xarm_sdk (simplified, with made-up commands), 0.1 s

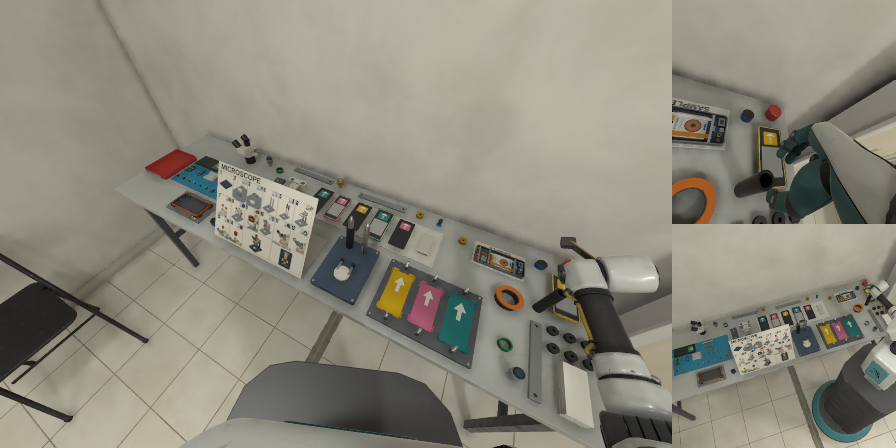R 445 -618 153, 0 0 -100, 61 -79 0, 41, tips 15 19 125, 24 75 126, 6 75 125, -10 40 66, -22 39 59. Base. Camera 68 1 783, 65 7 -76, 10 -99 0
arm.set_servo_cartesian([444.5, -617.9, 153.2, 179.9, -0.2, 37.4])
arm.set_gripper_position(362)
arm.move_thumb(14.8, 18.7, 124.7)
arm.move_index(23.6, 74.6, 126.0)
arm.move_middle(6.4, 74.5, 125.4)
arm.move_ring(-10.1, 40.4, 66.0)
arm.move_little(-21.6, 39.3, 59.4)
base.move(0.0, 0.0, 0.0)

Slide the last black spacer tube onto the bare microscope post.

arm.set_servo_cartesian([443.3, -611.8, 135.1, 179.9, -0.2, 37.9])
arm.set_gripper_position(377)
arm.move_thumb(14.8, 17.7, 124.7)
arm.move_index(23.6, 75.6, 126.0)
arm.move_middle(6.4, 74.9, 125.5)
arm.move_ring(-10.1, 40.4, 65.4)
arm.move_little(-21.4, 39.3, 59.4)
base.move(0.1, 0.1, 0.0)
